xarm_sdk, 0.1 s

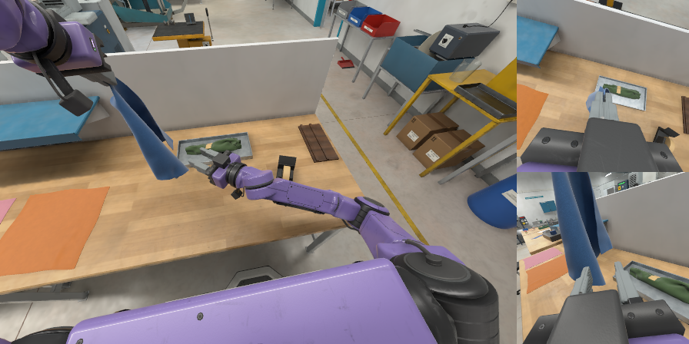R 477 105 224, 64 77 -9, 77 -64 -1, 40. L 533 234 445, 70 7 -71, 9 -100 0, 3. Base. Head -10 55. Camera 121 -12 623, 56 -10 -82, -17 -98 0
right.set_servo_cartesian([477.3, 105.2, 224.0, -175.0, -85.0, 45.3])
right.set_gripper_position(362)
left.set_servo_cartesian([532.9, 233.6, 445.1, -179.8, -44.8, 5.3])
left.set_gripper_position(26)
base.move(0.0, 0.0, 0.0)
head.move(-9.9, 55.0)

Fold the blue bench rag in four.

right.set_servo_cartesian([477.3, 105.1, 224.0, -175.1, -85.0, 45.3])
left.set_servo_cartesian([532.8, 233.4, 445.5, -179.8, -44.8, 5.3])
left.set_gripper_position(49)
base.move(-0.2, 0.0, 0.0)
